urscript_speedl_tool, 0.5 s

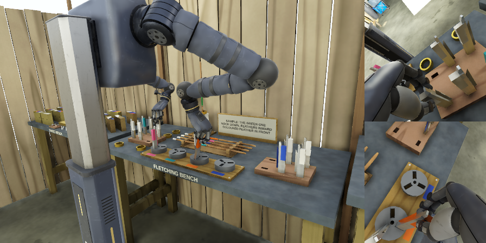R 59 315 941, -17 90 40, 72 39 -58, 6, tips 15 36 124, 24 56 125, 6 57 125, -10 43 56, -22 42 51. L -171 336 1395, 0 100 0, 63 0 78, 14, tips 15 -33 124, 24 -62 125, 6 -61 125, -10 -40 66, -22 -39 60. Base. Camera 1221, -2 24 97, 100 6 0

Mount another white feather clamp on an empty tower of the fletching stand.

speedl(in_tool([0.000, -0.058, 0.019, -0.57, -0.09, -0.08]), a=5) # right
rq_move(255) # right
set_thumb([0.000, 0.000, 0.000]) # right
set_index([0.000, 0.000, 0.000]) # right
set_middle([0.000, 0.000, 0.000]) # right
set_ring([0.000, 0.000, 0.000]) # right
set_little([0.000, 0.000, 0.000]) # right
speedl(in_tool([0.000, 0.001, 0.002, 0.00, 0.00, 0.00]), a=5) # left
rq_move(255) # left
set_thumb([0.000, -0.022, -0.005]) # left
set_index([-0.002, 0.014, -0.001]) # left
set_middle([0.000, 0.013, -0.003]) # left
set_ring([0.000, 0.000, 0.000]) # left
set_little([0.002, 0.000, -0.002]) # left
set_base([0.000, 0.000, 0.000])
